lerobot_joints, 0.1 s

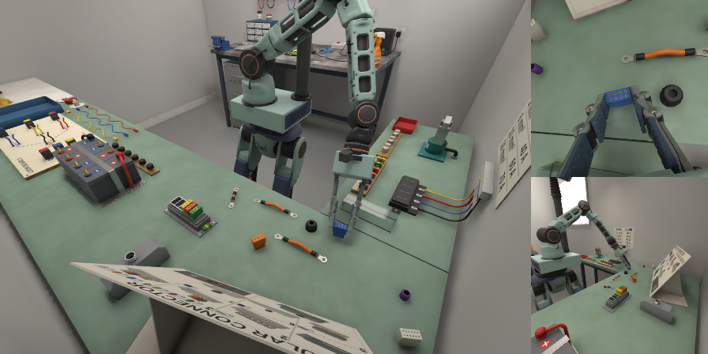R joints -99 50 -33 106 140 -14 103, 331 510 906, 59 18 -79, 27 -96 -1, 34. Torso joints 408. Base. Camera 779 624 1406, -60 -50 -62, -61 79 -4
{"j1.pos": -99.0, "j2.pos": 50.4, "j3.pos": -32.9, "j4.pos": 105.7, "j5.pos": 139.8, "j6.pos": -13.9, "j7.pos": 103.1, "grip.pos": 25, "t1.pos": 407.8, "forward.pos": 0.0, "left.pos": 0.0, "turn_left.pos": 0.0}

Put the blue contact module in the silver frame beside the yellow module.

{"j1.pos": -98.2, "j2.pos": 43.3, "j3.pos": -33.4, "j4.pos": 109.9, "j5.pos": 136.8, "j6.pos": -13.8, "j7.pos": 99.7, "grip.pos": 16, "t1.pos": 407.9, "forward.pos": -0.1, "left.pos": 0.1, "turn_left.pos": 0.0}
